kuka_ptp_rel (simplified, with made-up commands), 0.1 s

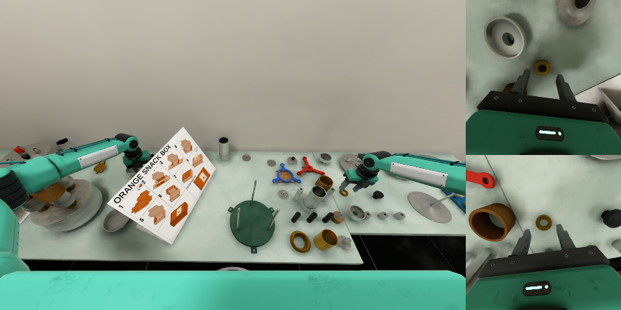R joints 84 69 -118 83 93 -56 19, 532 -569 49, 0 0 -100, -11 -99 0, 54. L joints 70 54 -93 72 85 -68 42, 640 466 52, 0 0 -100, 38 -92 0, 56. Torso joints 711. Base. Head 0 47. Camera 135 -1 721, 68 0 -73, 0 -100 0

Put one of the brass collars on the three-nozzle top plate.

R: PTP_REL {A1 -1.38, A2 -0.73, A3 0.13, A4 -1.20, A5 0.35, A6 1.14, A7 -0.46}
L: PTP_REL {A1 -0.98, A2 -0.55, A3 0.04, A4 -1.17, A5 -0.05, A6 0.95, A7 -0.55}
